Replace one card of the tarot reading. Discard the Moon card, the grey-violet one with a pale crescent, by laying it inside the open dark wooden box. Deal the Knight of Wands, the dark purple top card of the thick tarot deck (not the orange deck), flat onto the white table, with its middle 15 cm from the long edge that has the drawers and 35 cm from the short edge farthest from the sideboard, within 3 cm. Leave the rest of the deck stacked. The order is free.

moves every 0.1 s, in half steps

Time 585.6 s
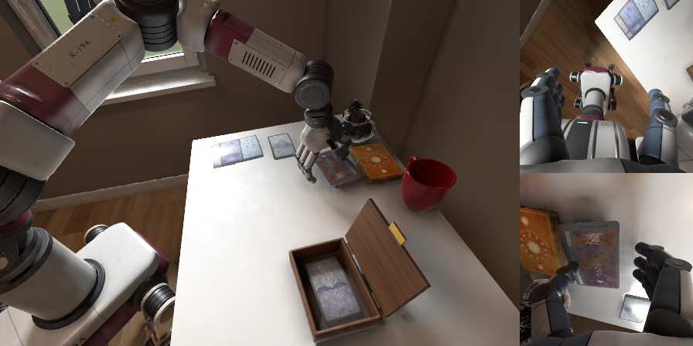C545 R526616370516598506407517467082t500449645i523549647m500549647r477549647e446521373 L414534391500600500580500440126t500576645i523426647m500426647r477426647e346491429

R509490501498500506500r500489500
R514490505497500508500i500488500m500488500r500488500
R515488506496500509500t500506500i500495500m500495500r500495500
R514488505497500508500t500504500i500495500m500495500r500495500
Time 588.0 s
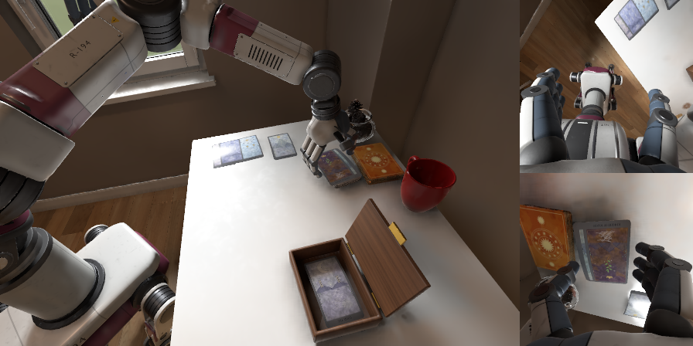C545 R529613371517598506407518467083t500449645i523550647m500549646r477549647e448521372 L414534390500600500580500440126t500576645i523426647m500426647r477426647e346491429

R502510501
R504508501
R510506502
R515502506
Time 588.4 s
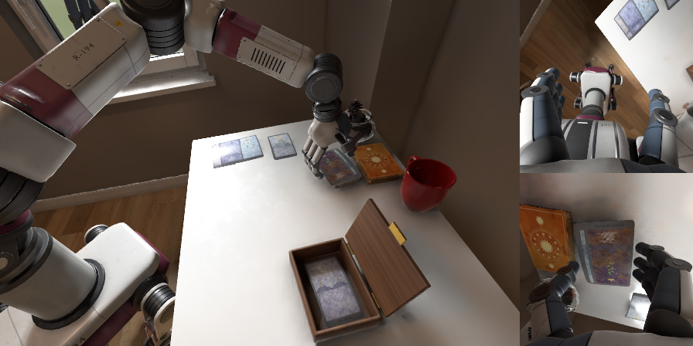C545 R531614372517598506407518467083t500449645i523550647m500549646r477549647e449522372 L414534390500600500580500440126t500576645i523426647m500426647r477426647e346491429

R520500507
R520500507
R518500505
R515500506
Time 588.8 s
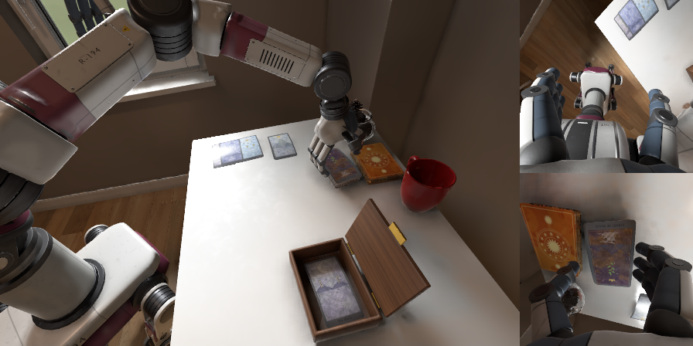C545 R535614373517598505407517467083t500449645i523550647m500549646r477549647e452525371 L414534390500600500580500440126t500576645i523426647m500426647r477426647e346491429

hold
hold
R496500499
R488500496
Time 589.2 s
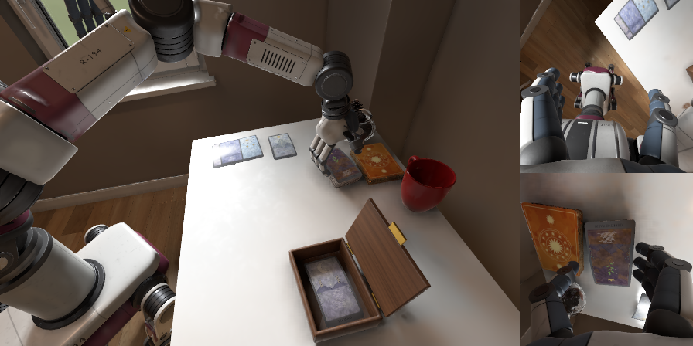C545 R535614373517598506407518467083t500449645i523550647m500549646r477549647e452525371 L414534390500600500580500440126t500576645i523426647m500426647r477426647e346491429

R481504492
R479506492
R482506495
R488506496
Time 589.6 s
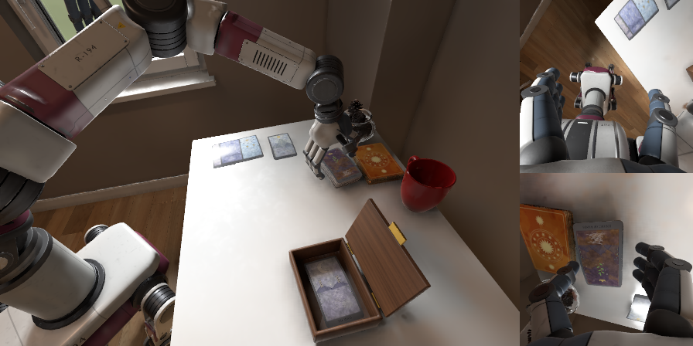C545 R531615372517598506407518467083t500449645i523550647m500549646r477549647e450523372 L414534390500600500580500440126t500576645i523426647m500426647r477426647e346491429

R494506498
hold
hold
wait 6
R503502500
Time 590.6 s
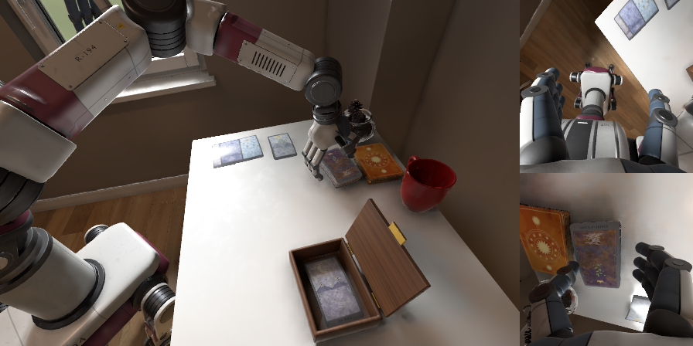C545 R530616372517598506407518467083t500449645i523550647m500549646r477549647e449524372 L414534390500600500580500440126t500576645i523426647m500426647r477426647e346491429

R503506500
R503506500
R502506501
hold
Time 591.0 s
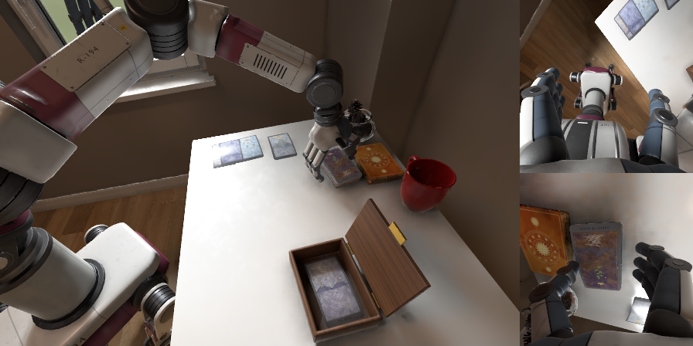C545 R531617372517598506407518467083t500449645i523550647m500549646r477549647e450524372 L414534390500600500580500440126t500576645i523426647m500426647r477426647e346491429

R497500500
R488498496
R480498493
R485494494
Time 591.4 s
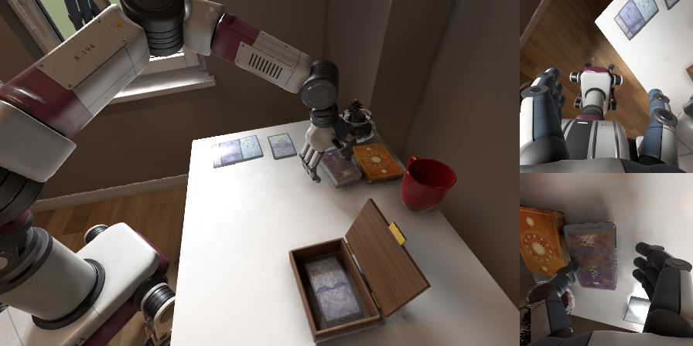C545 R528617371517598506407518467083t500448645i523550647m500549646r477549647e448523373 L414534390500600500580500440126t500576645i523426647m500426647r477426647e346491429

R494488498t500507500i500496500m500495500r500496500
R504488501500500503500t500515500i500488500m500487500r500489500
R508490503498500506500t500514500r500489500
R511490505497500508500t500509500i500488500m500489500r500488500
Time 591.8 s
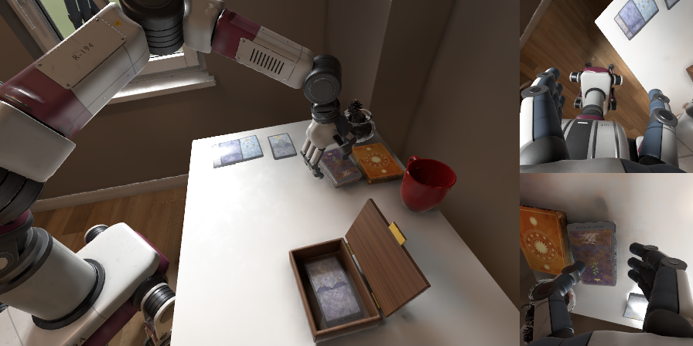C545 R529614371514599505407515467061t500460645i523540647m500539646r477540647e449522372 L414534390500600500580500440126t500576645i523426647m500426647r477426647e346491429

R514488508496500509500t500503500i500495500m500495500r500495500
R514488505496500509500t500499500i500499500m500500501r500500499
R510492502498500506500t500504500i500499500m500498500r500499500
Rt500503500i500498500m500499500r500498500
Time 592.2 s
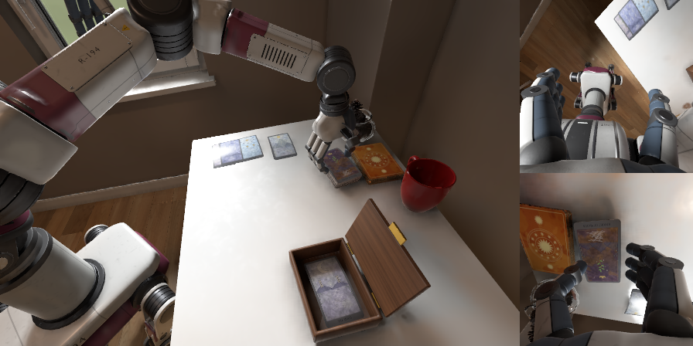C545 R531612372509600503406509467057t500462645i523537647m500536647r477537647e452525371 L414534390500600500580500440126t500576645i523426647m500426647r477426647e346491429

Rr500498500
Ri500498500m500499500r500498500
R500500500499500502500
hold
R500500500500500500500
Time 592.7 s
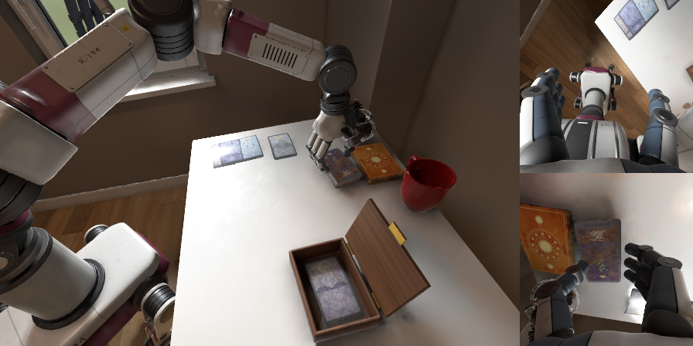C545 R531612372508600503406509467053t500464645i523535647m500535647r477535647e452525370 L414534391500600500580500440126t500576645i523426647m500426647r477426647e346491429

hold
hold
R500502500501500498500t500492500i500508500m500509500r500508500
R498504499502500497500t500485500i500515500m500515500r500515500
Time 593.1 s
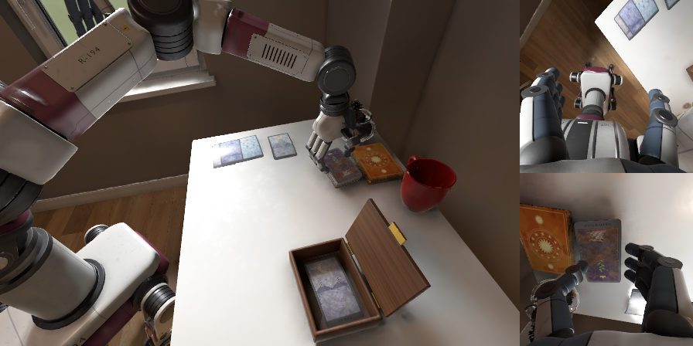C545 R531613372509600503406510467059t500461645i523538647m500538647r477538647e452525370 L414534390500600500580500440126t500576645i523426647m500426647r477426647e346491429

R498504499502500494500
R498504499502500494500
R497508498502500494500
R497510498502500494500
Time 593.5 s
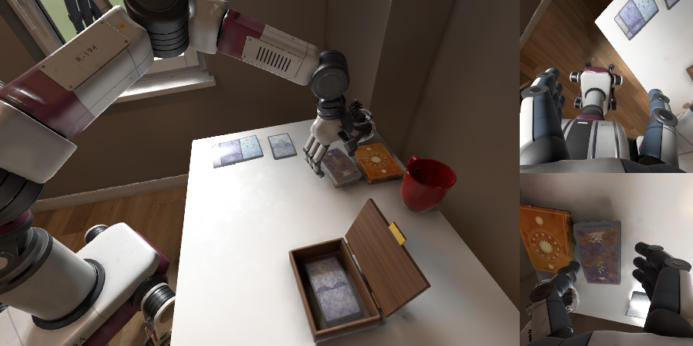C545 R531614372513599505407514467081t500450645i523549647m500549647r477549647e451524371 L414534390500600500580500440126t500576645i523426647m500426647r477426647e346491429

R498510499502500494500m500501500
R497508500502500494500
R498508499
hold
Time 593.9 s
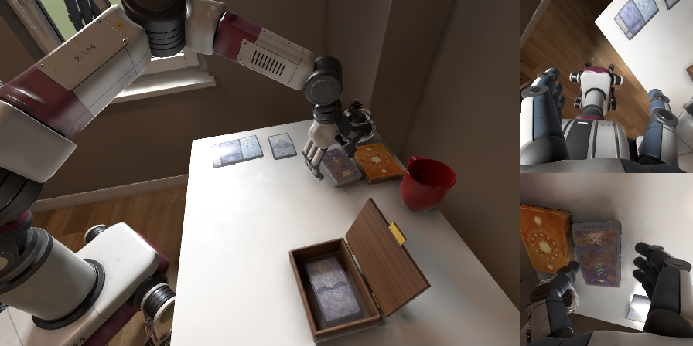C545 R530615371517598506407518467083t500449645i523550647m500549647r477550647e449523372 L414534390500600500580500440126t500576645i523426647m500426647r477426647e346491429

R498504499
hold
hold
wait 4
R503504500
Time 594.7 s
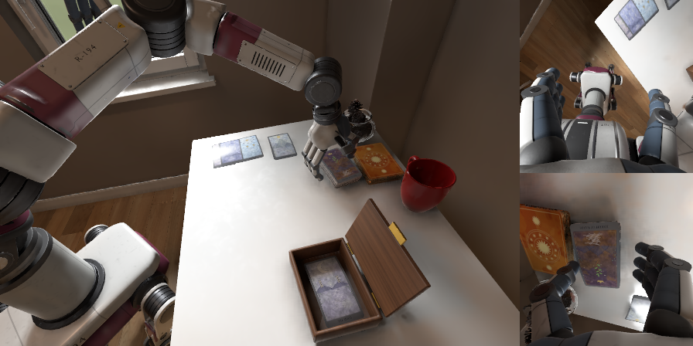C545 R530616371517598506407518467083t500449645i523550647m500550647r477550647e449523372 L414534390500600500580500440126t500576645i523426647m500426647r477426647e346491429

R504508501
R504508501
R502506501
hold
